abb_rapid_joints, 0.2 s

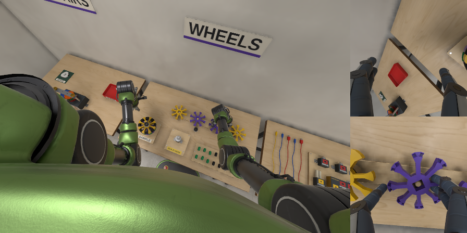R joints -10 17 49 -42 -75 -71, 528 -213 50, 0 0 -100, -11 99 0, 92, tips 0 -55 145, 12 54 147, -12 54 147. L joints 24 0 101 0 -106 0, 488 404 216, 51 23 -83, -75 -34 -56, 126, tips 0 75 145, 12 -74 147, -12 -74 147. Torso joints 831. Base. Camera 91 17 1033, 39 11 -92, 27 -96 0
T_ROB_R: MoveAbsJ [-10.1,17.0,49.5,-41.9,-74.6,-71.4], vmax, fine, tool0;
T_ROB_R: g_MoveTo 91.8;
T_ROB_R: Set_thumb [0.0,-54.6,145.5];
T_ROB_R: Set_index [11.5,54.4,146.7];
T_ROB_R: Set_middle [-11.5,54.3,147.0];
T_ROB_L: MoveAbsJ [24.2,-0.4,100.8,0.0,-106.1,0.1], vmax, fine, tool0;
T_ROB_L: g_MoveTo 126.1;
T_ROB_L: Set_thumb [0.0,75.2,145.4];
T_ROB_L: Set_index [11.5,-74.1,146.5];
T_ROB_L: Set_middle [-11.5,-74.1,146.5];
Set_torso [831.0];
Set_base [0.0,0.0,0.0];

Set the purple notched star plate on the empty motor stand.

T_ROB_R: MoveAbsJ [-10.2,17.0,49.4,-42.0,-74.6,-71.3], vmax, fine, tool0;
T_ROB_R: g_MoveTo 82.7;
T_ROB_R: Set_thumb [0.0,-49.6,145.5];
T_ROB_R: Set_index [11.5,49.4,146.7];
T_ROB_R: Set_middle [-11.5,50.4,146.8];
Set_base [-0.3,0.1,0.0];
